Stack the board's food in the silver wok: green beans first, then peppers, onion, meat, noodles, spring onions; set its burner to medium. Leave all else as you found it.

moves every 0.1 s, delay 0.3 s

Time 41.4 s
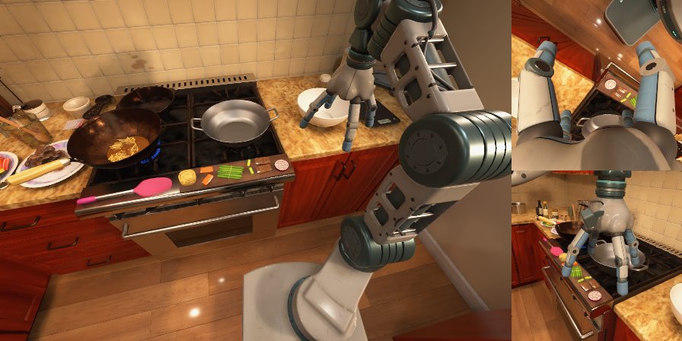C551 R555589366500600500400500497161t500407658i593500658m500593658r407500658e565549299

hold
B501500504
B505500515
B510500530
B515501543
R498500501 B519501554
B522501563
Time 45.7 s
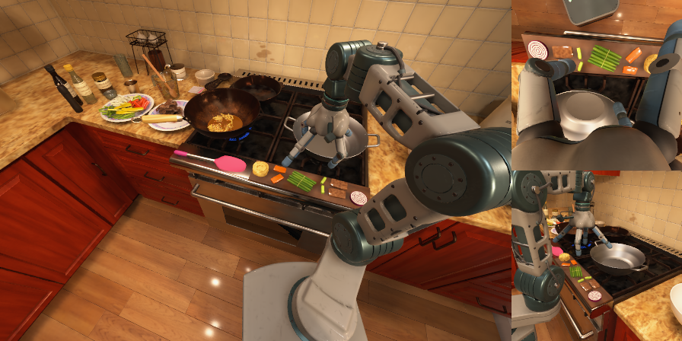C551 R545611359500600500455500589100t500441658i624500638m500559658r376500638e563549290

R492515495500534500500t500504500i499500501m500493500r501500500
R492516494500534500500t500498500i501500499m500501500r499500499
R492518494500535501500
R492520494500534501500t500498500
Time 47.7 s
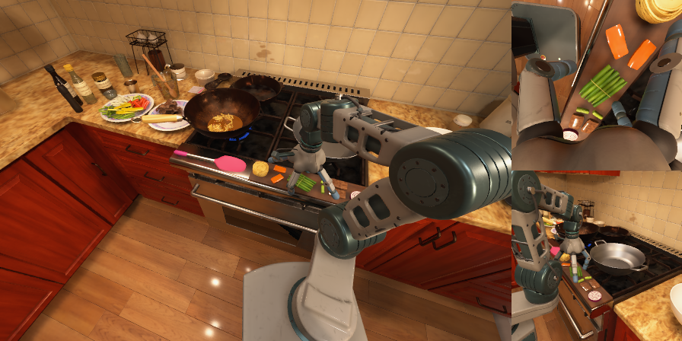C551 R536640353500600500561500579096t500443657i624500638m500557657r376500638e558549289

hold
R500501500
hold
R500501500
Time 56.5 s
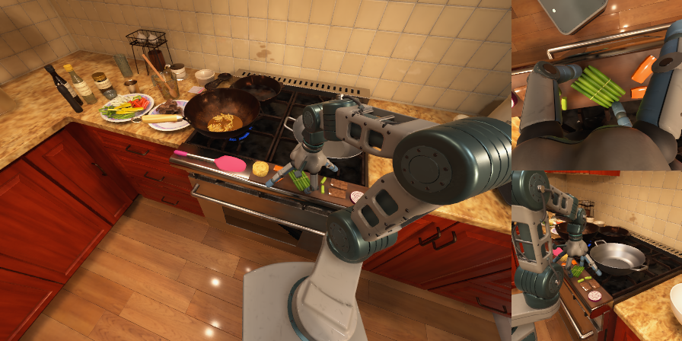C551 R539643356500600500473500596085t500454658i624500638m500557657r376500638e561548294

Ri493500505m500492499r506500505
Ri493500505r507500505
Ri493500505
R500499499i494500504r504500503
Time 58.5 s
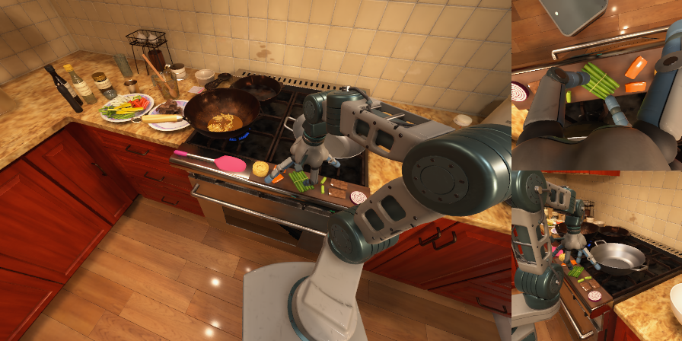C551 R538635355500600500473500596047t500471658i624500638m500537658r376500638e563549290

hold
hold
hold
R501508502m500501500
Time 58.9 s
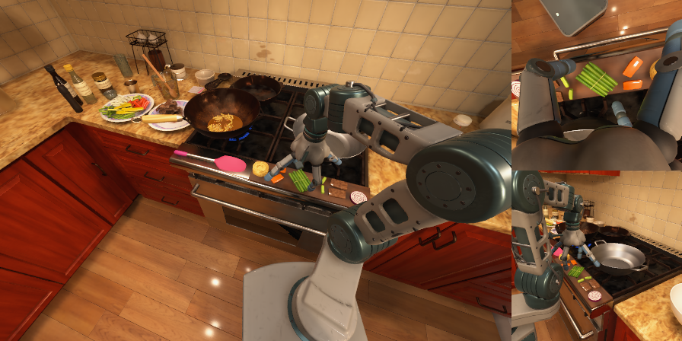C551 R537630354500600500473500596101t500440658i624500638m500559658r376500638e563549288

R502517504
R503523506500501500500
R504524506
R503520504
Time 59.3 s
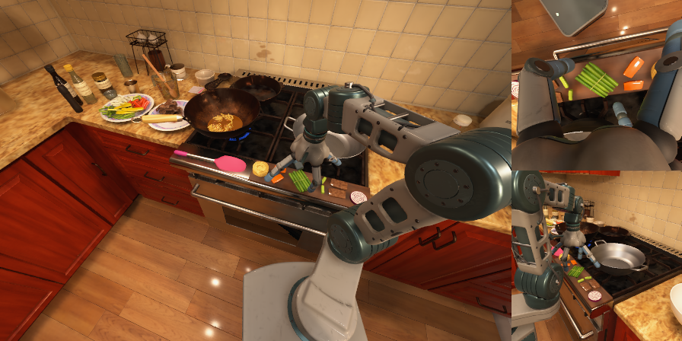C551 R538633354500600500473500596104t500439658i624500638m500561658r376500638e563549289

R502514502
R501507500
R500503500
hold
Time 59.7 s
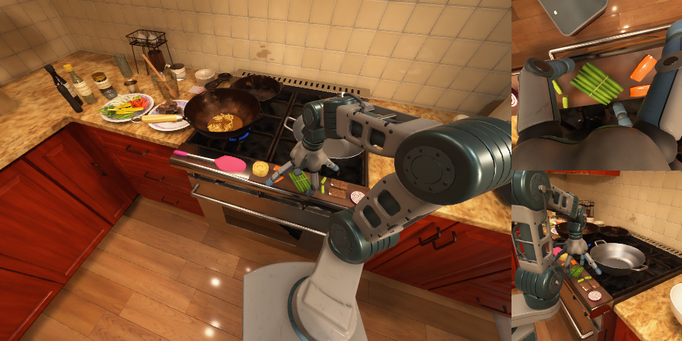C551 R539641356500600499474501597104t500439658i624500638m500561658r376500638e561548294

hold
hold
R500501500
hold
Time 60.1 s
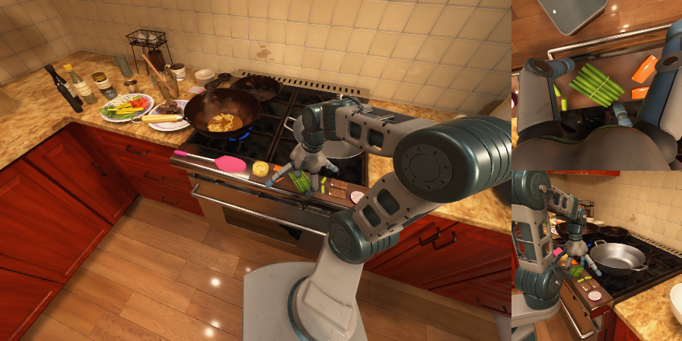C551 R539643356500600500474500597104t500439658i624500638m500561658r376500638e561548294

Rm500501500
hold
hold
R500500500t500504500m500495500
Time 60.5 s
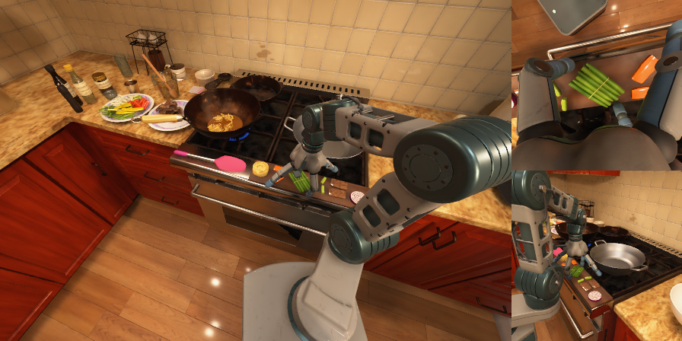C551 R539643356500600500474500597104t500439658i624500638m500561658r376500638e561548294

R500499500
Rt500504500
Rt500505500m500501500
Rt500505500m500501500
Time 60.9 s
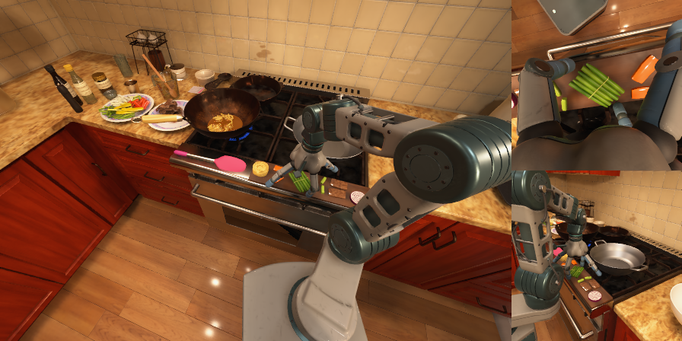C551 R539643356500600500474500597102t500441658i624500638m500561658r376500638e561548294

Rt500505500
Rt500505500
Rt500505500
Rt500506500
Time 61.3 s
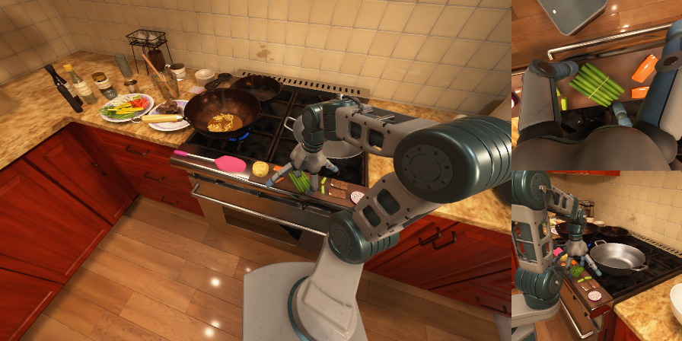C551 R539643356500600500474500597095t500446658i624500638m500560658r376500638e561548294

Rt500506500
Rt500506500
Rt500506500
Rt500503500
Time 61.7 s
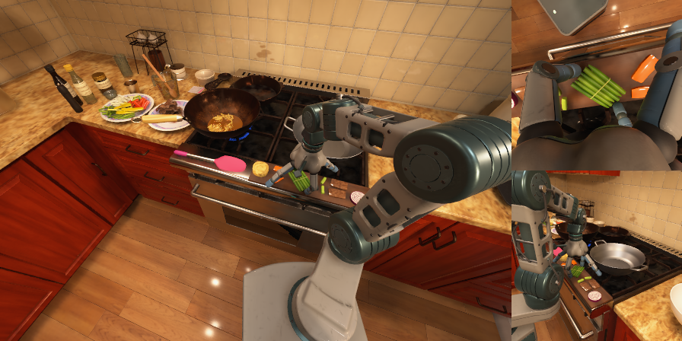C551 R539643356500600500474500597089t500452658i624500638m500561658r376500638e561548294

Rt500502499i500500501m500497500r501500501
Ri499500501m500495500r502500502
Ri497500503
Ri495500504m500497500r502500502
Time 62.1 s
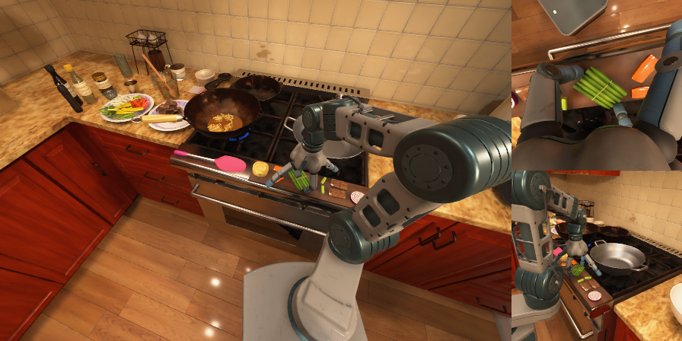C551 R539643356500600500474500597086t500457658i624500638m500562658r376500638e561548294

Rm500497500
R500500500500502500500
R500500498500512500500i499500501
R499500496500523500500
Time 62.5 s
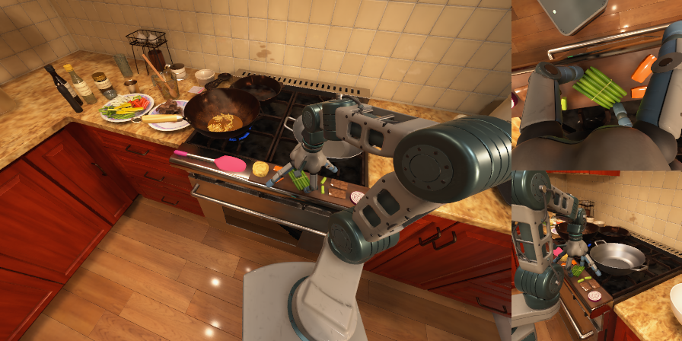C551 R539643356500600500474500597085t500457657i621500641m500561658r378500640e561548294

R499500496500528500500
R499500497500526500500
R499500498500516500500
hold
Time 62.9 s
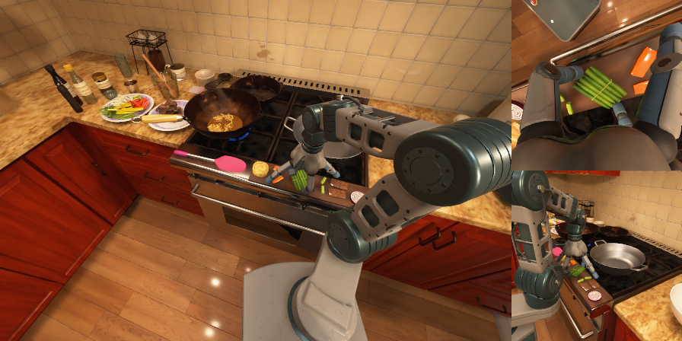C551 R539643355500600500496500600085t500457657i619500642m500561658r379500641e561549293

hold
hold
Rt500501500m500498500
Rt500500501m500501500
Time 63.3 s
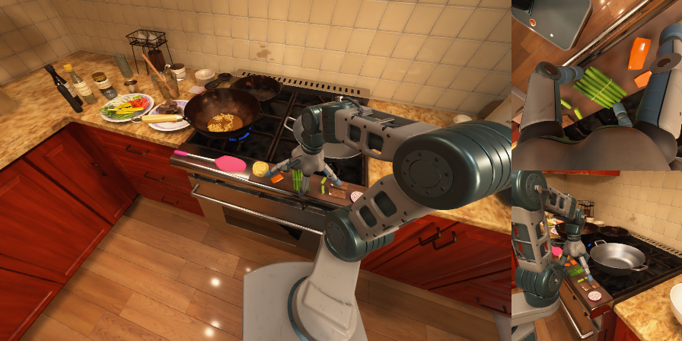C551 R538643355500600500515500599085t500457657i619500642m500561658r379500641e560549292

Rt500498500m500502500
Rt500496500m500505500
Rt500483499i501500499m500510500r499500499
Rt500479500i503500497r498500498
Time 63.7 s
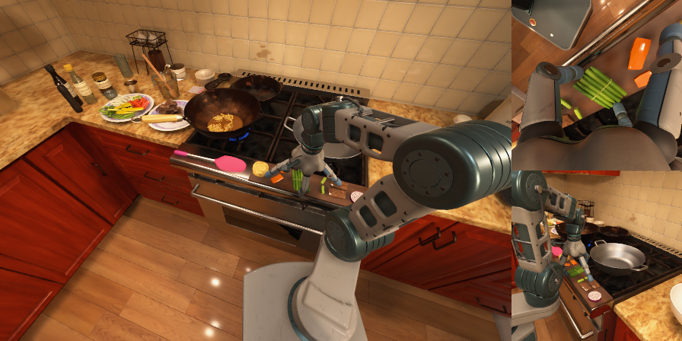C551 R538643355500600500515500599086t500456658i619500642m500561658r379500641e560549292

Rt500484500i504500497m500503500
Rt500493500i504500497m500497500r498500498
hold
Ri501500499
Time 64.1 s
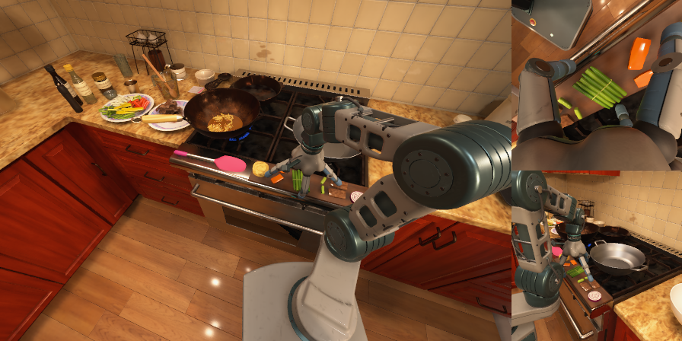C551 R538643355500600500515500599113t500438658i620500641m500570658r378500640e560549292

Rm500498500
hold
hold
R497483494t500496500m500504500
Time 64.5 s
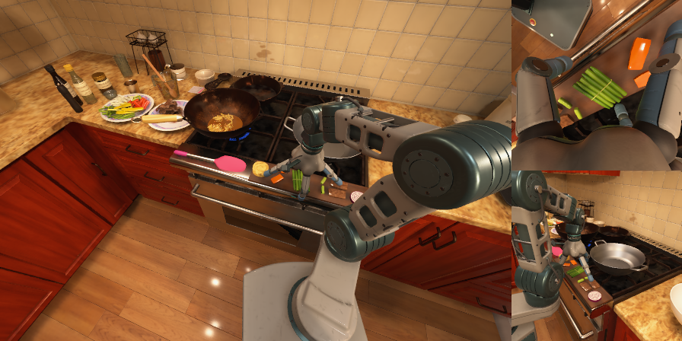C551 R538643355500600500515500599114t500434658i624500638m500567658r376500639e560549292

R494466489
R494453491
R497449497
R502452505
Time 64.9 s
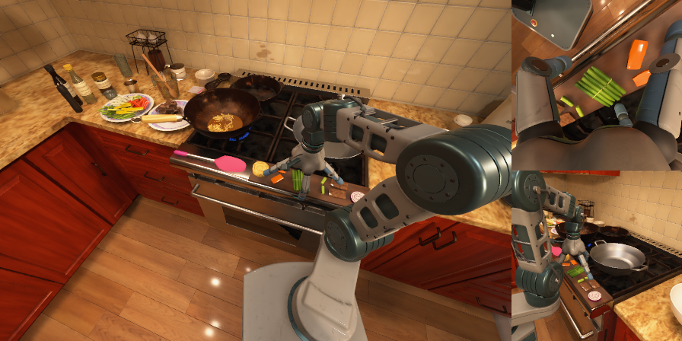C551 R538638353500600500515500599116t500432658i624500638m500567658r376500638e561549290

R506464509
R506499509
R503532506
R501541502500500500500
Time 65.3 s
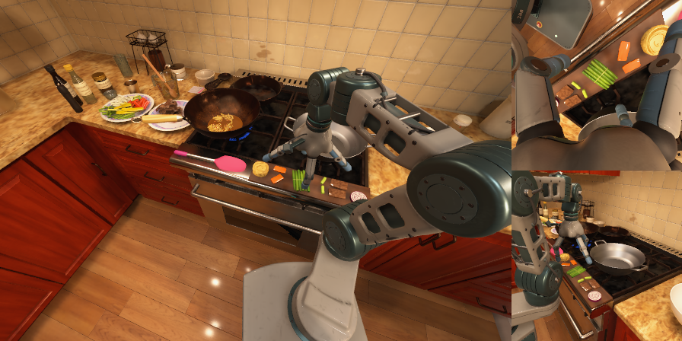C551 R537619353500600501515499599120t500431658i624500638m500570658r376500638e562550285

R500531500
R500516499e503499503
R500506500
hold
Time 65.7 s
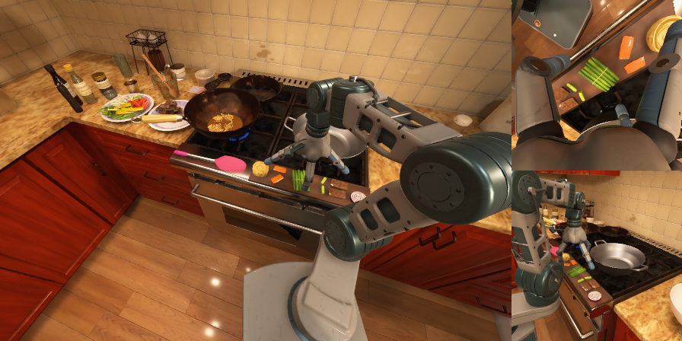C551 R538627355500600500515500599120t500431658i624500638m500570658r376500638e561549288

hold
hold
R500506501500499500500t500504500m500496500
R500513502500497500500
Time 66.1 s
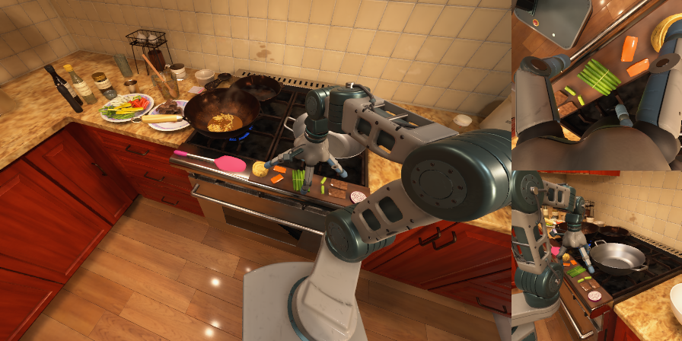C551 R538632355500600500515500599120t500431658i624500638m500570658r376500638e562549289

R501516503500496500500t500504500m500496500
R501516503500496500500m500496500
R500516502500496500500t500508500i497500502m500487500r502500502
R500516502500497500500t500503500i499500500m500496500r500500499
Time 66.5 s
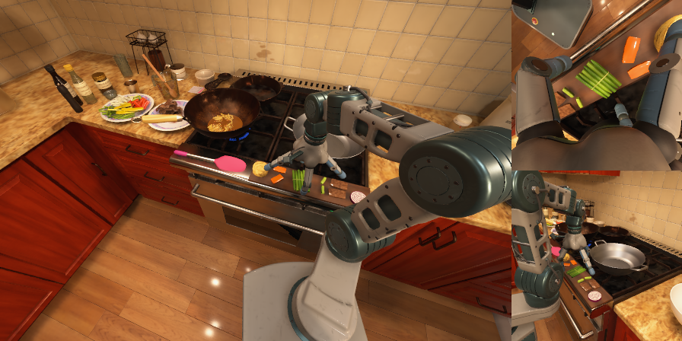C551 R538635355500600500512500599114t500434658i624500638m500567658r376500638e561549290

R500514500t500499500i501500499m500502500
R500512500
R500507500
hold
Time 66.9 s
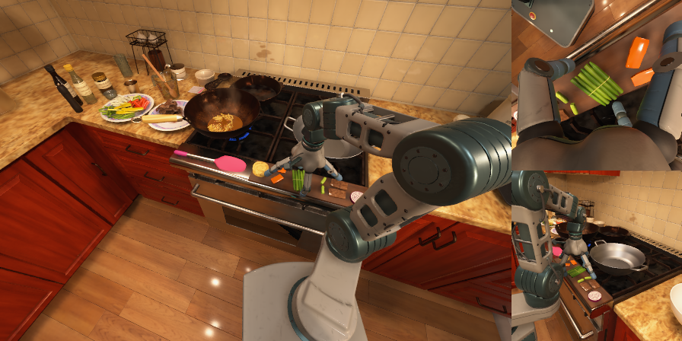C551 R539642356500600500508500600102t500439658i622500639m500559658r377500639e560549293

hold
hold
Rt500504500m500496500
hold
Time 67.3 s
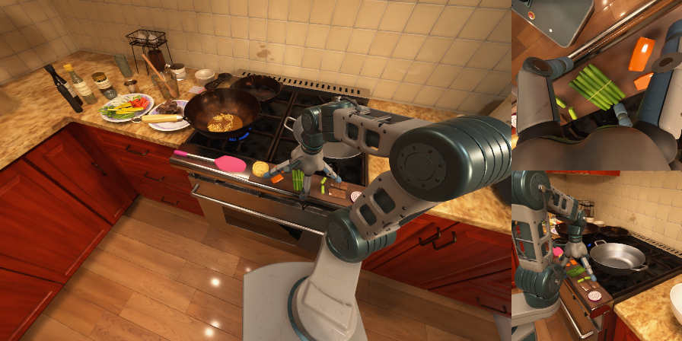C551 R539645356500600500508500600109t500436658i624500638m500564658r376500638e560548295

Rt500504500m500496500
Rt500505500m500496500
Rt500505500m500501500
Rt500500499
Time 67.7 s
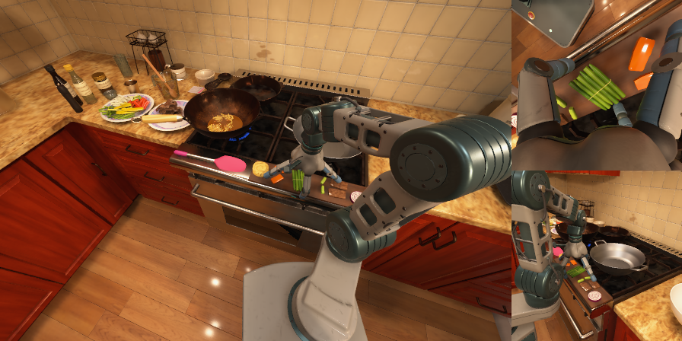C551 R539645356500600500508500600103t500439658i624500638m500561658r376500638e560548295

Rt500502499i498500502m500495499r501500501
Rt500504499i493500506m500492499r504500504
Rr506500505
Rt500505500i493500506m500493500r506500505
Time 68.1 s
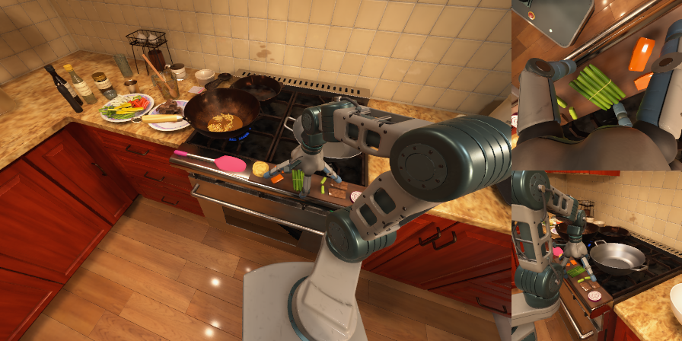C551 R539645356500600500508500600101t500442658i624500638m500562658r376500638e560548295

Ri493500505m500493500r506500504
Ri494500505m500492500r507500505
Ri496500503r507500505
Ri496500502r507500505
